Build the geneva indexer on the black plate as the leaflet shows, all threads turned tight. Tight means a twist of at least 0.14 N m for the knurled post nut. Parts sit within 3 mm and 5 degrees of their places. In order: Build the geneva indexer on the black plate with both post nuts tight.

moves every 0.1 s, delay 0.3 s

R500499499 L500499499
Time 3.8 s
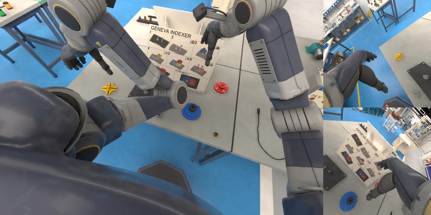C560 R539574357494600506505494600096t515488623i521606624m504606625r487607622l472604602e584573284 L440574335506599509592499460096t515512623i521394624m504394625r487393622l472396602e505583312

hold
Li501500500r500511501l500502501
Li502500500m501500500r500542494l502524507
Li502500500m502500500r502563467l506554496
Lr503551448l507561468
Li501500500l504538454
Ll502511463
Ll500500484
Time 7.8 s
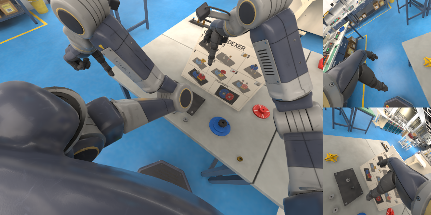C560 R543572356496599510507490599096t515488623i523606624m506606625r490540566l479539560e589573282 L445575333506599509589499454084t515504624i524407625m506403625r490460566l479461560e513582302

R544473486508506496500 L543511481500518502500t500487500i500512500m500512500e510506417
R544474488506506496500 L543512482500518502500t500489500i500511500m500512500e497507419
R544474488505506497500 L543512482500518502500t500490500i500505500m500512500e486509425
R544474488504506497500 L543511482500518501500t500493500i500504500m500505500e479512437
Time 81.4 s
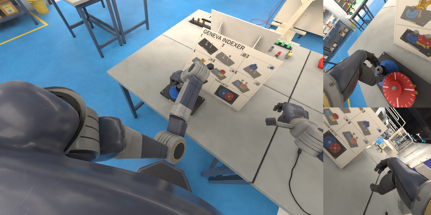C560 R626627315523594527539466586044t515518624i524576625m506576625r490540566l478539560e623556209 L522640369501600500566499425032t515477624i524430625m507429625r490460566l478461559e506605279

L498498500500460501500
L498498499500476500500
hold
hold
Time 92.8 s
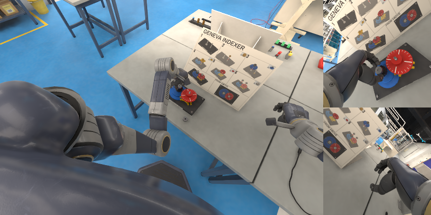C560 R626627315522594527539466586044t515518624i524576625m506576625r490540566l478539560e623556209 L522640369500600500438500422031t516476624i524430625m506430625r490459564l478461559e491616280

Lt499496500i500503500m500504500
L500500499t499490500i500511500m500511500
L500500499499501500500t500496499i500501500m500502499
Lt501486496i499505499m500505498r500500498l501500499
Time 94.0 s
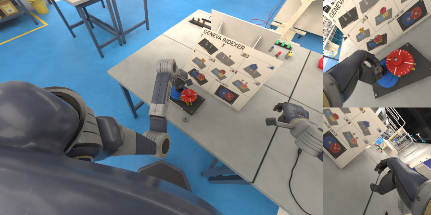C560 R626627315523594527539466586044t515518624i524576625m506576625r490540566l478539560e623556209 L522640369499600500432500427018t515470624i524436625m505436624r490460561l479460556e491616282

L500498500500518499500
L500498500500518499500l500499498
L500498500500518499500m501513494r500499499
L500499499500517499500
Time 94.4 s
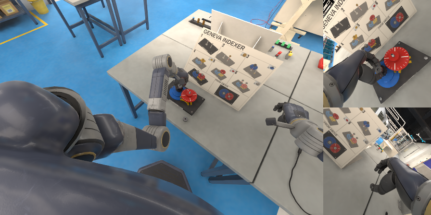C560 R626627315523594527538466586044t515518624i524576625m506576625r490540566l478539560e623556208 L522640369499600500415499447018t516470624i524436624m505437624r490460558l479459553e491614288

L500499499500517500500t500467485r499499499
L500498499500515500500
L500498498500510499500
L500498498501506499500t498467485i498516494r500498499
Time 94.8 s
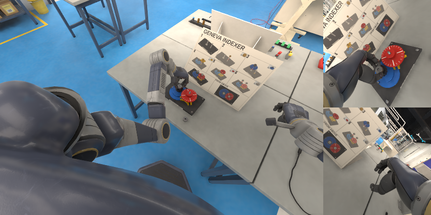C560 R626627315523594527539466586044t515518624i524576625m506576625r490540566l478539560e623556208 L522640369500600500404500471018t518470624i524436625m506437624r490459557l478458551e491611294

hold
L500499498500501500500
Lt496467485
L501498498500502500500
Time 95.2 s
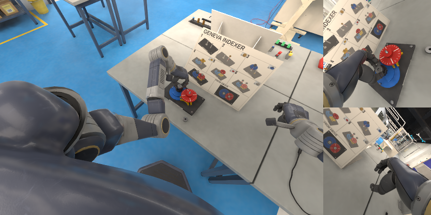C560 R626627315523594527539466586044t515518624i524576625m506576625r490540566l478539560e623556208 L522640369500600500401500483018t519470624i524435625m506437624r490457556l478458551e491611296

L501499498500509500500
L500499499500515500500
L500498499500514500500
L500499498500510499500
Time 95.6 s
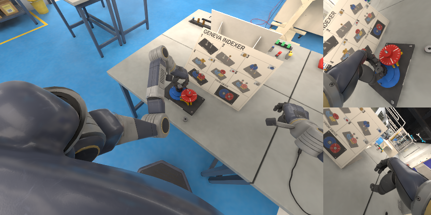C560 R626627315523594527538466586044t515518624i524576625m506576625r490540566l478539560e623556208 L522640369500600500401500486018t518470624i524436625m506437624r490457556l478458551e490610297

Lt495467486m500512495
hold
hold
L500499498500506500500
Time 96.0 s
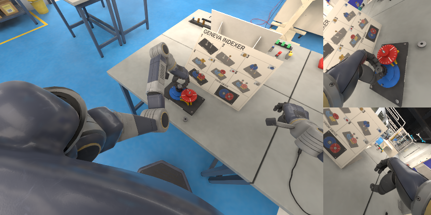C560 R626627315523594527539466586044t515518624i524576625m506576625r490540566l478539560e623556208 L522640369500600500400500503018t518470624i524436625m506437624r490457556l478458551e490608301

L500499499500510500500
L500499498499507500500
L500499498t494467485
L500499498500502500500
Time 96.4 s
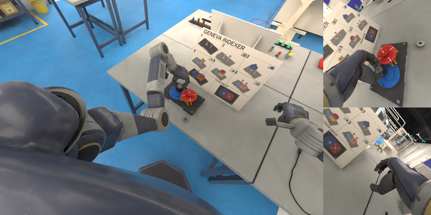C560 R626627315523594527539466586044t515518624i524576625m506576625r490540566l478539560e623556208 L522640370500600500400500508018t518470624i524435625m506437624r490457556l478458551e490607303

hold
Lt492467485
hold
hold
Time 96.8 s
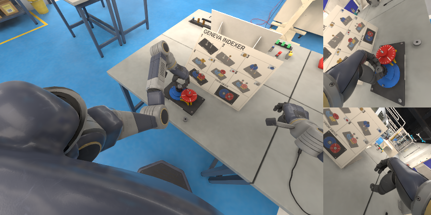C560 R626627315523594527539466586044t515518624i524576625m506576625r490540566l478539560e623556208 L522640369500600500401500511018t518470624i524435625m506437624r490457556l478458551e490607303

Lt496483494i499508498m500506498
Lt501500500i500501500m500501500
L500498498t500501500i500499500m500499500
Lt499502500i500497500m500497500
L499496498t499502500i500496500m500496500
L499492499t498506499i500493500m500493500r500501502l500501501e505496501
L499485496500499500500t497507499i500496500r500500504l500502504
L500481489500497500500t497504500r500501504l500501503
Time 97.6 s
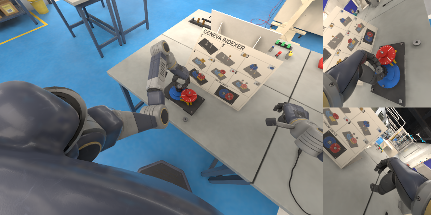C560 R626627315523594527539466586044t515518624i524576625m506576625r490540566l478539560e623556208 L523640369500600500401500512025t519474625i524433625m506435625r490457556l478458551e490607303

L502481477500493500500r500503504l501501505
L504484465500490500500r500503504l501501504
L505491456500489500500r500501504l501501504
L506499452499488500500r500499503
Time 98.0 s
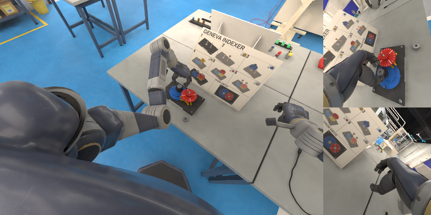C560 R626627315522594527539466586044t515518624i524576625m506576625r490540566l478539560e623556208 L523633366500600500400500509036t516480624i524428625m506429625r490458560l478460554e492608299

L506507451499487500500r500500502
L506513453500487500500r500500502l500500501e474522453
L505520457500487500500
L504526462499488500500
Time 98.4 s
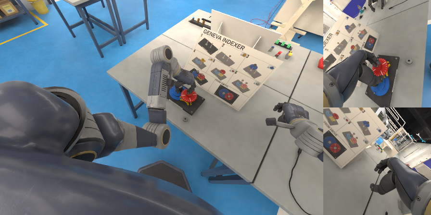C560 R626627315522594527539466586044t515518624i524576625m506576625r490540566l478539560e623556209 L526630347500600500400500491036t516479624i524428625m506428625r490459564l479461559e488618280

L502528473499490500500
L501528483500492499500
L500522491500495499500
L499515497
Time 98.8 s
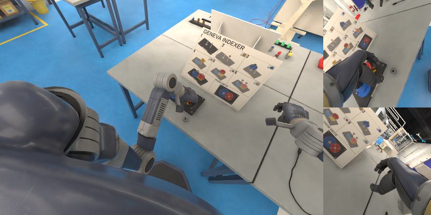C560 R626627315523594527539466586044t515518624i524576625m506576625r490540566l478539560e623556209 L529640329499600500404499472036t516479624i524428625m506428625r490460566l479461560e469626265

L499509499
L499505499
L499501499500500500500
hold
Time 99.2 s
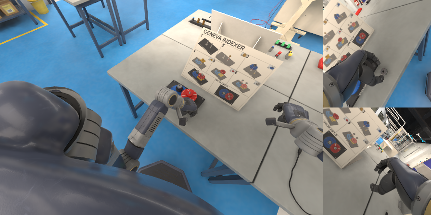C560 R626627315523594527538466586044t515518624i524576625m506576625r490540566l478539560e623556209 L529649326500600500406500466036t516479624i524428625m506428625r490460566l479461560e460627263

L499499500
hold
L499500500
L499502500
L499505500
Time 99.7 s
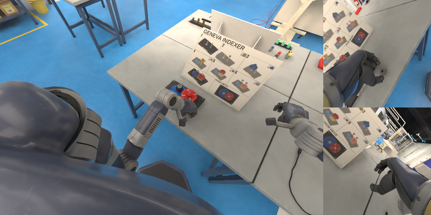C560 R626627315523594527539466586044t515518624i524576625m506576625r490540566l478539560e623556209 L529649326500600500406500466036t516479624i524428625m506428625r490460566l479461560e460627263

L498509499
L498512499
L499512499
L499511499
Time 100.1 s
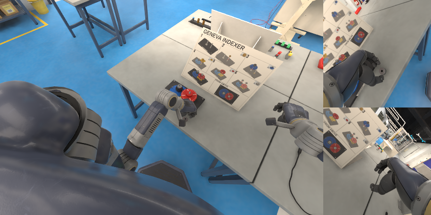C560 R626627315523594527539466586044t515518624i524576625m506576625r490540566l478539560e623556209 L529652326500600500406500466036t516479624i524428625m506428625r490460566l479461560e459627263

L499508499
L499504500
hold
hold
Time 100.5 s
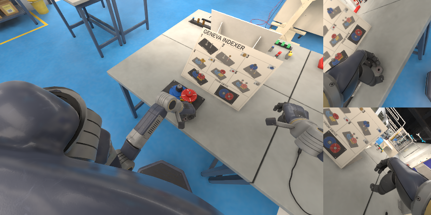C560 R626627315523594527539466586044t515518624i524576625m506576625r490540566l478539560e623556209 L529657325500600500406500466036t516479624i524428625m506428625r490460566l479461560e456627263

L499500499
hold
Lt499496500i500503500m500503500
Lt499495500i500509500m500504500
Lt500495500i500504500
Lt500495500i500504500m500504500
Lt500496500i500503500m500504500
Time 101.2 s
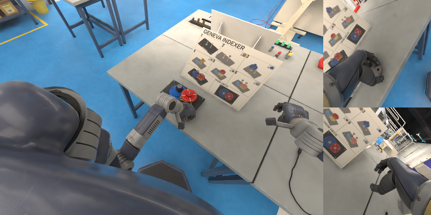C560 R626627315523594527539466586044t515518624i524576625m506576625r490540566l478539560e623556209 L529657326500600500406500466032t515477624i524430625m506430625r490460566l479461560e456627263

Lt500499500m500504500
Lt501494498i499502499m500502499
Lt502480494i498508498m500507497r500500498l500500498
L499499500t503468487i498513495m500512494r500500497l501500497
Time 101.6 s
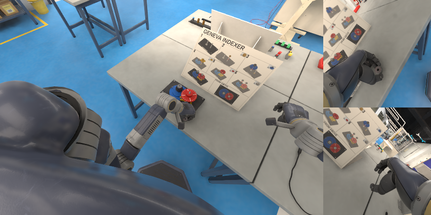C560 R626627315523594527539466586044t515518624i524576625m506576625r490540566l478539560e623556209 L529657326500600500406500466023t515473625i524435625m506434625r490460566l479461560e456627263

L499495500t503468487i498515495m500514494
L499490500500499500500t503470488i498516494r500500497l501499497
L499479501500497500500t503472489i497515495r500500497
L500467503500494500500t502474489i497513495m499513494l500500498
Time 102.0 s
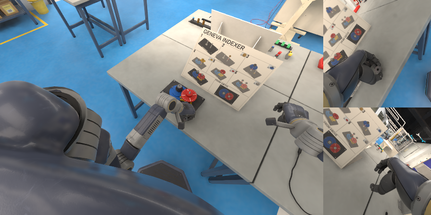C560 R626627315523594527539466586044t515518624i524576625m506576625r490540566l478539560e623556209 L529657326500600500406500466020t516470623i524435625m506435625r490460564l479461558e456627263

L501458509500489500500t501480493i498509497m499510496r500500497l500500498
L502455517500486500500t501485495i499507498m499508497l500500498e546493504
L505458527500485500500t501483495i499509498r500499497l500499498
L507464535500484500500t501480493i498510497m500510496l500499498
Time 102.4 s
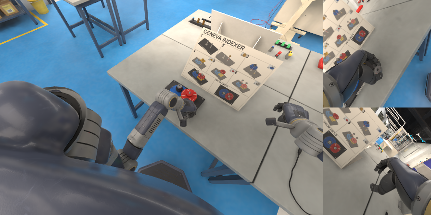C560 R626627315523594527539466586044t515518624i524576625m506576625r490540566l478539560e623556209 L530646327500600500409500460019t516470624i524436625m506435624r490460561l479460555e464626264

L508474543500484500500t501482494i498509497m500509496r500499498l500499498
L508485546500484500500m500509497
L507498541501486500500t501479493i499510497m500510496r499499499l500499499
L505508533501489500500t502476491i499512496m500511495
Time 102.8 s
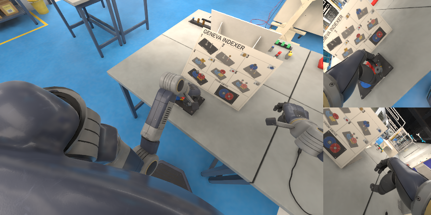C560 R626627315523594527539466586044t515518624i524576625m506576625r490540566l478539560e623556209 L532629340500600500421500439020t515470624i524436625m506435625r490459558l479459552e487619270

L503512520501493500500t502475491i498514496m500513495r499499499
L501513508501496500500r500499499
L499510501t501478493i498511497m500512496e498501496
L499505499t501483495i499508498m500509497
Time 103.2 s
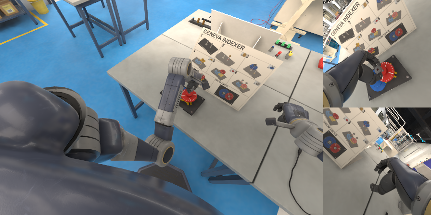C560 R626627315523594527539466586044t515518624i524576625m506576625r490540566l478539560e623556208 L535629357500600499434499425019t515470624i524436625m506435624r490458556l478458551e494615276

L499502499t501484496i499507498m500508497r500499500
Lt501485496
Lt501486496i498506498m499507497
Lt501487496
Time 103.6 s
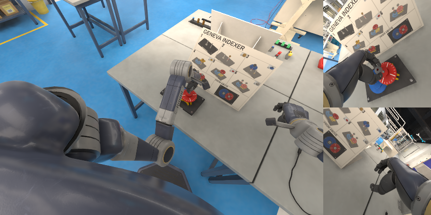C560 R626627315523594527539466586044t515518624i524576625m506576625r490540566l478539560e623556209 L536633358500600500436499424020t515471624i524436625m506435625r490457556l478458551e494615275

Lt501488497i499505499m500506498
L499500499i499506498
L499502499t501486496m500507498
L499504499
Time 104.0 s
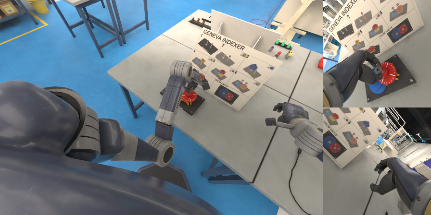C560 R626627315523594527539466586044t515518624i524576625m506576625r490540566l478539560e623556209 L536633358500600500436500424020t515471624i524436625m506435625r490457556l478458551e494615275

L499505499
L499505499
L499505500
L499505500
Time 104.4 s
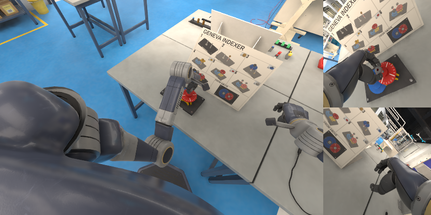C560 R626627315523594527539466586044t515518624i524576625m506576625r490540566l478539560e623556209 L536634358500600500436500424020t515471624i524436625m506435625r490457556l478458551e493616274

L499504500
L499503499
hold
hold
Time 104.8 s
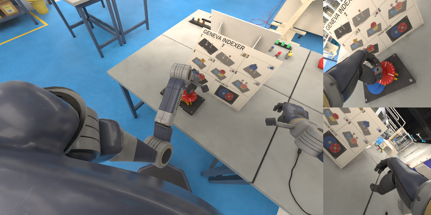C560 R626627315523594527539466586044t515518624i524576625m506576625r490540566l478539560e623556209 L536637358500600500435500424021t515471624i524436625m506435625r490457556l478458551e492617274

L498500500500516500500m500507497
L498500500500533500500
L499501500500541499500t501484495i499507498
L499500500500544499500t501481494i499509498m500508497e508488532
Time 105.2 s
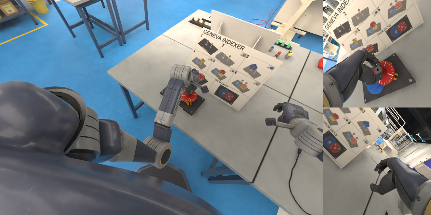C560 R626627315523594527539466586044t515518624i524576625m506576625r490540566l478539560e623556209 L536637358500600500433500426020t515471624i524436625m506435625r490457556l478458551e491617276

L499500500500545500500t501478493i498510497m500509497
L500500500500546500500t501477492i498511497m500510496
L500500499499546500500t500477492
L499500499499544499500t500478493i498510497m500509497
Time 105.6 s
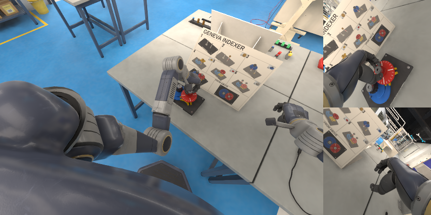C560 R626627315523594527539466586044t515518624i524576625m506576625r490540566l478539560e623556209 L536637358500600500402500479020t516471624i524436625m506436624r490457556l478458551e494612289

L499500499500541499500m500508497
L499500499500536500500t500479493i499509497m500507497
L499499499500521500500t499480493
Lt499481494i499508497
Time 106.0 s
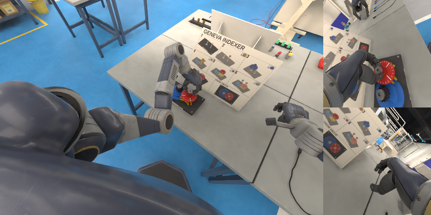C560 R626627315523594527539466586044t515518624i524576625m506576625r490540566l478539560e623556208 L536637358500600500411500546019t516471624i524437625m506437624r490457556l478458551e494603305

Lt499484495i499506498m500505498
L499500499500500500500t499483495i498507498m500506498
Lt499484495
Lt500481494i498508498m500507497
